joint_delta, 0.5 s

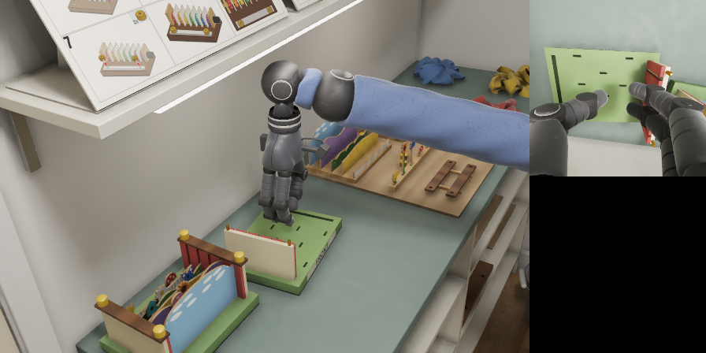R joints 33 12 25 73 -10 -106 -68, 865 -586 955, 3 1 -100, 62 78 3, 27, tips 0 -25 177, 15 24 178, -15 24 179. Torso joints 943. Base. Camera 1037 320 1595, -12 -84 -52, -98 19 -7

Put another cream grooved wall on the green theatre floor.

R448532584544519487407501t500500500i500501500m500501500 B500500500
